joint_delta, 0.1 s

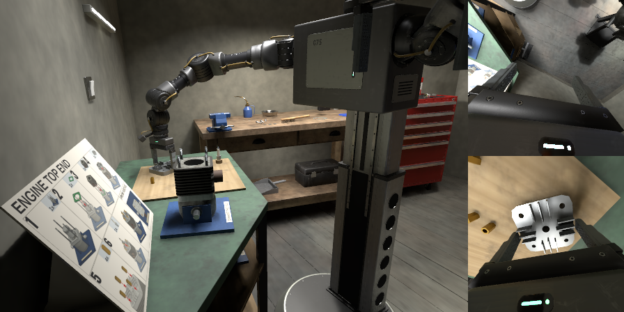R joints 86 51 -123 63 -56 14 -97, 531 -561 41, 0 0 -100, 39 -92 0, 110. L joints -31 140 36 101 -74 39 136, 485 407 427, 0 0 -100, 0 100 0, 110. Torso joints 853. Base. Camera 848 605 425, -48 -83 -30, -86 51 -4

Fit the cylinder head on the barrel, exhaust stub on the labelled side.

R499499500498500501500480 B500500500
